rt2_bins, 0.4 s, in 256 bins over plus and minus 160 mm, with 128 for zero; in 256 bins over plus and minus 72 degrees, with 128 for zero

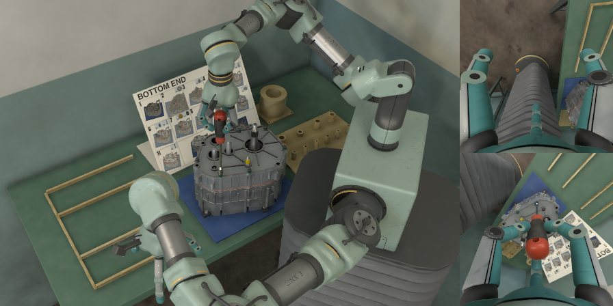R 431 -33 379, 1 0 -100, 90 -44 1, 27, tips 0 -20 146, 19 12 146, -19 11 146. L 409 369 312, 0 0 -100, 98 -19 0, 142, tips 0 82 146, 71 -41 147, -71 -41 147. Base. Camera 53 927 1295, 24 -67 -70, -94 -35 0

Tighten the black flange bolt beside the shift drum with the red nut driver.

0 128 128 128 128 128 121 234 128 128 128 128 128 128 128 128 128 128 128 128 128 128 128 0 128 128 128 128 128 128 128 128 128 128 128 128
